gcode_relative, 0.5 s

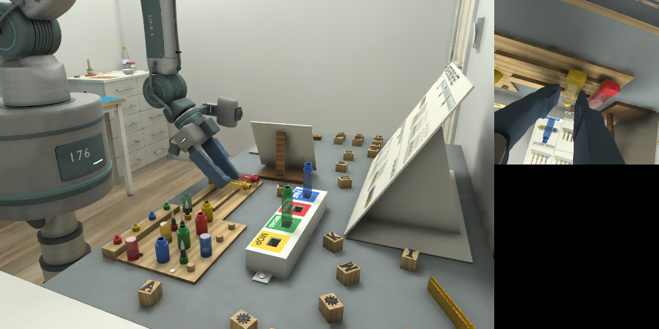R 556 57 33, 65 1 -76, 0 100 1, 28. Base. Camera 915 -613 336, -40 85 -34, 91 42 -2

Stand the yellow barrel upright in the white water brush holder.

G91 G1 X-0.1 Y0.1 Z-1.1
